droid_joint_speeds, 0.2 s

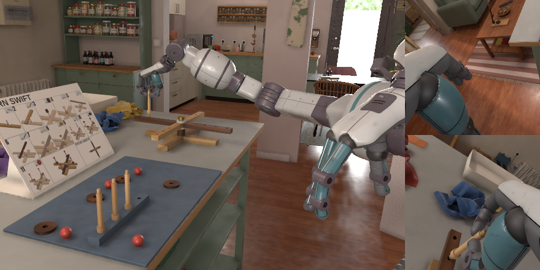R joints 12 84 56 65 55 -77 20, 519 -1042 1026, 5 -7 -100, 57 -82 9, 0, tips 25 44 133, 27 71 135, 9 55 78. L joints 145 54 -75 132 82 -97 77, 585 138 1089, 0 0 -100, -100 0 0, 119, tips 21 14 152, 30 -130 154, 6 -130 154. Torso joints 273. Base. Camera 1025 495 1331, -43 -86 -28, -90 44 3

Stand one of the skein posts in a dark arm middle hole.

[-0.01, -0.02, -0.02, 0.00, 0.00, 0.03, 0.00, 1.00, 0.000, 0.000, 0.000, 0.000, 0.000, 0.000, 0.000, 0.000, 0.000, 0.00, 0.00, 0.00, 0.00, 0.00, 0.00, 0.00, 0.00, 0.000, 0.000, 0.000, 0.000, 0.000, 0.000, 0.000, 0.000, 0.000, 0.000, 0.000, 0.000, 0.00]
